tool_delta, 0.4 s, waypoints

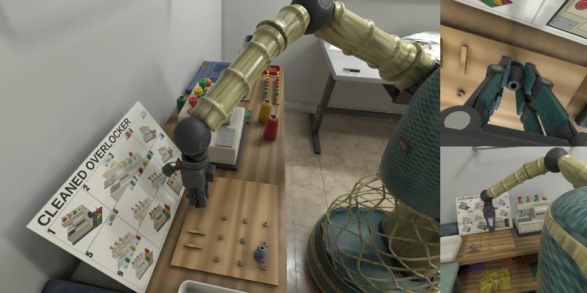R -62 564 413, 0 100 0, 19 0 98, 19. Base. Camera 617, 0 66 75, 100 0 0

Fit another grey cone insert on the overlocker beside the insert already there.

R489557430500500500498 B500500500
